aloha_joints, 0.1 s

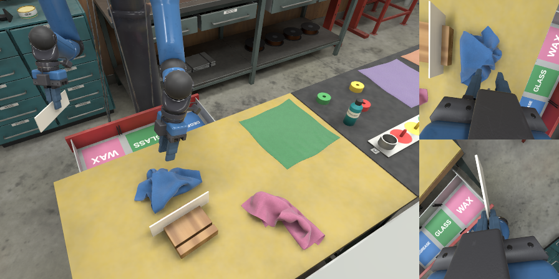R joints -19 -12 141 -8 -106 15, 388 -139 935, 41 0 -91, 0 -100 0, 8. L joints 16 19 104 16 -112 -59, 556 297 929, 24 -19 -95, -76 -65 -6, 34. Torso joints 668. Base. Camera 1080 482 1564, -68 -7 -73, -11 99 0
[0.287, 0.331, 1.813, 0.275, -1.948, -1.037, 0.36, -0.337, -0.214, 2.461, -0.139, -1.848, 0.269, 0.08, 0.668, 0.000, 0.000, 0.000]

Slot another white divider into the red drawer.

[0.328, 0.486, 1.566, 0.296, -1.903, -1.071, 0.36, -0.337, -0.213, 2.461, -0.139, -1.849, 0.269, 0.00, 0.668, 0.000, 0.000, 0.000]
